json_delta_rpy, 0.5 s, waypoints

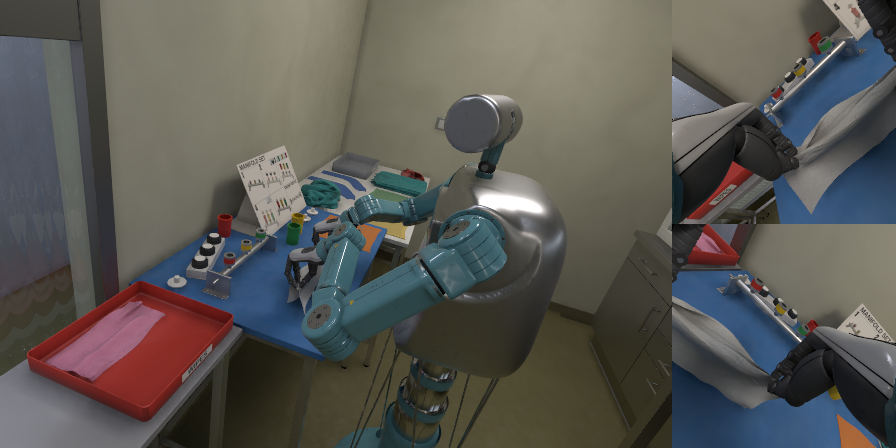R 436 -158 108, 10 0 -100, 100 1 10, 0, tips 16 29 123, 21 44 124, 3 44 124. L 430 36 105, 9 0 -100, -100 -1 -9, 0, tips 14 -31 124, 21 -45 124, 3 -45 124. Base. Camera 138 918 724, 21 -88 -41, -94 -31 17

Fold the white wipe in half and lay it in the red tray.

{"right": {"position": {"x": -15.4, "y": 29.3, "z": 28.7}, "rotation": {"roll": -0.2, "pitch": -2.6, "yaw": 0.0}, "thumb": {"thumb_x": 2.8, "thumb_y": 29.8, "thumb_z": -12.0}, "index": {"index_x": -2.9, "index_y": -18.2, "index_z": -9.7}, "middle": {"middle_x": 2.4, "middle_y": -7.8, "middle_z": -4.9}}, "left": {"position": {"x": -13.4, "y": 30.5, "z": 29.2}, "rotation": {"roll": 0.0, "pitch": -2.8, "yaw": 0.0}, "thumb": {"thumb_x": 3.9, "thumb_y": -31.8, "thumb_z": -13.2}, "index": {"index_x": -3.7, "index_y": 19.3, "index_z": -10.8}, "middle": {"middle_x": 2.7, "middle_y": 8.3, "middle_z": -5.1}}, "base": {"forward": 0.0, "left": 0.1, "turn_left": 0.0}}
